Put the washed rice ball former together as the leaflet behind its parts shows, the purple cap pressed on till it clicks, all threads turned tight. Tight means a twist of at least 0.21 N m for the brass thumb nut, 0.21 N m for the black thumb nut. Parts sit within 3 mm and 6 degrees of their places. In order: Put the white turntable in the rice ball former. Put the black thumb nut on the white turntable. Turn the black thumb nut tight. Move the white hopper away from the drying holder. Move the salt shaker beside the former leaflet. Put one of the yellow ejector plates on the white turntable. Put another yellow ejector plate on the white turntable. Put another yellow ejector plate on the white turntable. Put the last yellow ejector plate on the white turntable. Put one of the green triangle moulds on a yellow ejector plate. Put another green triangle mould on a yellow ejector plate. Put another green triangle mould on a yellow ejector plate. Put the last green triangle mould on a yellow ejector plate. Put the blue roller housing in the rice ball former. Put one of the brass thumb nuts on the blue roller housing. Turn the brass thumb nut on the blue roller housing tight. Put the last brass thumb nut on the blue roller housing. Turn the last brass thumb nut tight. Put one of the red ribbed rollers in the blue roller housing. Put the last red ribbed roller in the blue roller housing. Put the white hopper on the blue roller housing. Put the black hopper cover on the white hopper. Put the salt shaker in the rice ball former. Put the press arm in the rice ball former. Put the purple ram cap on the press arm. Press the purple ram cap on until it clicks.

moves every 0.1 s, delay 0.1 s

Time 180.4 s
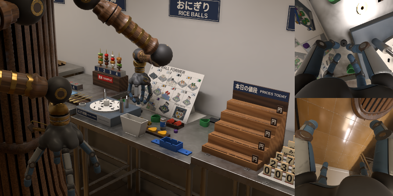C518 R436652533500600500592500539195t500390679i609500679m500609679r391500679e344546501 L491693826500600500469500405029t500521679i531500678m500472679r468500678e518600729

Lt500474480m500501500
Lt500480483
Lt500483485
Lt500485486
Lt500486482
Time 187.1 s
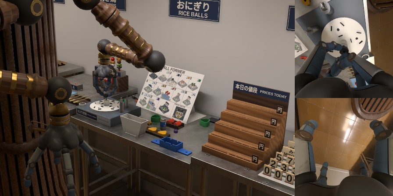C518 R436652533500600500592500539195t500390679i609500679m500609679r391500679e344546501 L441676809500600500471500404000t500466616i523501676m500507645r477500675e510608732

L499500501500499500500
L499501501500497500500
L500502501499496500500
L501502501499495500500
L500502501500495500500
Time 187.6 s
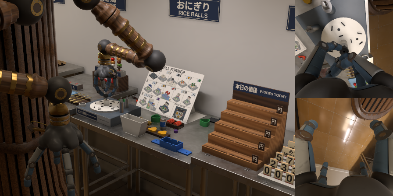C518 R436652533500600500592500539195t500390679i609500679m500609679r391500679e344546501 L442677809500600500475499403000t500466616i522501676m500507644r477500675e510608732

L500503500500497500500
L500505500
L499505501
L499505501
L499504501
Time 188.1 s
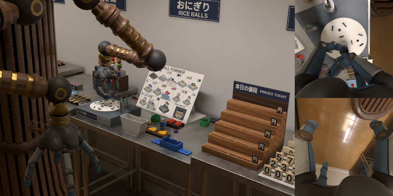C518 R436652533500600500592500539195t500390679i609500679m500609679r391500679e344546501 L442679809499600499479499402000t500466616i523501676m500507645r477500675e511607733

hold
L499501500
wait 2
Lt500500506i504500500r496500500
hold
Lt500500502i504500500m500505495r496500500
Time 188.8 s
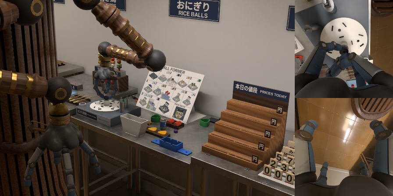C518 R436652533500600500592500539195t500390679i609500679m500609679r391500679e344546501 L442680809499600500479499402000t500466616i523500676m500507644r477499675e511607732

Lt500501502i504500500m500505495r496500500
Li505500500r495500500
Li507500502r493500503
Lt500500503i504500502m500505495r496500502
Lt500499504i501500502r499500502
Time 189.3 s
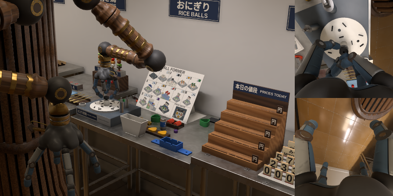C518 R436652533500600500592500539195t500390679i609500679m500609679r391500679e344546501 L442680809499600500479499402000t500467616i530500676m500508644r470499675e510607732

Lt500499505i500500501r500501501
Lt500499506i500500501
Lr500500501
Lr500500501
L499498501t500501502m500505495
L499491501
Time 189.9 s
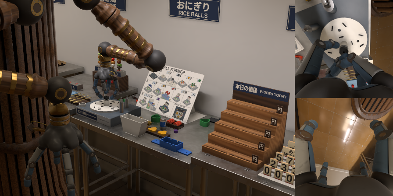C518 R436652533500600500592500539195t500390679i609500679m500609679r391500679e344546501 L442680809499600500479499402000t500466616i532500678m500507645r468500678e510607732

L500483500500499500500e505493503
L500482501500494500500e509489507
L499485501500489500500t500500503m500505495
L498492500500492500500t500499504
Lt500499505
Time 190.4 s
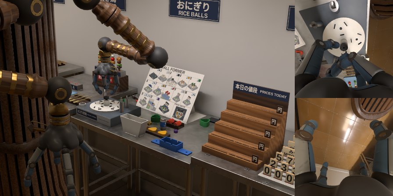C518 R436652533500600500592500539195t500390679i609500679m500609679r391500679e344546501 L442673809499600500488500401000t500467616i532500678m500508644r468500679e514604735

L499500501t500499506
hold
L499500500499498500500t500514533i498500500m500479524r502500500
L499498500500488500500t500551562i493500500m500468534r508500500
L499496501500478500500i489500500m500475529r512500500
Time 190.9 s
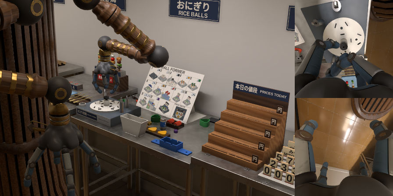C518 R436652533500600500592500539195t500390679i609500679m500609679r391500679e344546501 L442672809499600499491499400000t500466618i532500678m500504650r468500679e514603736

L500495501500473500500t500542540i489500500m500492512r512500500
L499496501500471500500t500516510i497500499m500497501r502500499e514475516
L499498501500470500500t500503502i493500500m500505500r506500500e513475517
L499498500500471500500t500501501i495500500r504500500
L499498500500471500500t500499500
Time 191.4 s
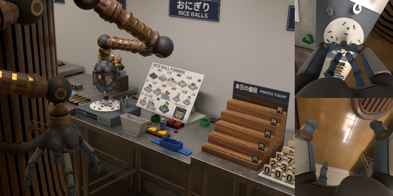C518 R436652533500600500592500539195t500390679i609500679m500609679r391500679e344546501 L442670809500600500541500409018t500516678i522500678m500478678r479500679e521591744

L499498501500471500500
L499498501500471500500t500501500e508476516
L500498501500471500500t500501500
L499499500500470500500
L499499500500471500500
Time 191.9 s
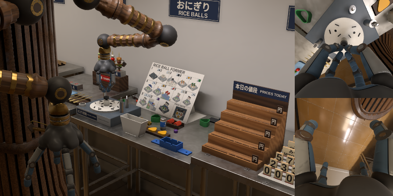C518 R436652533500600500592500539195t500390679i609500679m500609679r391500679e344546501 L442669810501600500584500446014t500517679i517500679m500483679r483500679e525579752

L499498500500471500500e504477515
L499499500499471500500
L499499501499471500500
L499499501500471501500e502477514
L499499500500470501500
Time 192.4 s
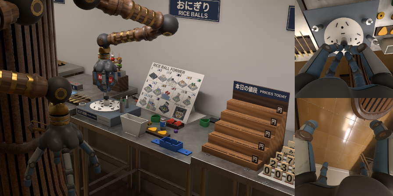C518 R436652533500600500592500539195t500390679i609500679m500609679r391500679e344546501 L442668809501600500600499500014t500517679i517500679m500483679r483500679e527567761

L500499500500470500500
L499499500500471500500
L499500500500471500500
L499500500500471500500e498478514
L499500501500471500500
